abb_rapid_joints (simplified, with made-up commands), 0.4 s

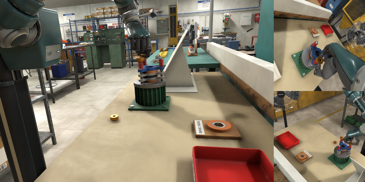R joints 128 9 -121 106 104 -93 150, 469 -14 171, 0 0 -100, 39 -92 0, 11, tips 17 28 106, 18 65 107, 7 43 72, -10 40 64, -21 39 57. Torso joints 610. Base. Camera 484 -772 264, -6 96 -28, 100 5 -7
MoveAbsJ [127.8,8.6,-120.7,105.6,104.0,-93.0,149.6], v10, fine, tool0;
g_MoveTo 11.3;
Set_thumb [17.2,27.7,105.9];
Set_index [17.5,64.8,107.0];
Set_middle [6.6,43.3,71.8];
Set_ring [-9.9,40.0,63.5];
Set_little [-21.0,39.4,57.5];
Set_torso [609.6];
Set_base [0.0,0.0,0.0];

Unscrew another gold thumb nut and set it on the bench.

MoveAbsJ [128.8,14.5,-119.6,114.5,91.5,-85.9,134.4], v100, fine, tool0;
g_MoveTo 0.0;
Set_thumb [19.0,46.3,97.7];
Set_index [21.5,46.1,97.4];
Set_middle [6.6,43.3,66.8];
Set_ring [-9.8,39.9,58.8];
Set_little [-20.9,39.5,54.7];
Set_base [0.1,0.1,0.0];
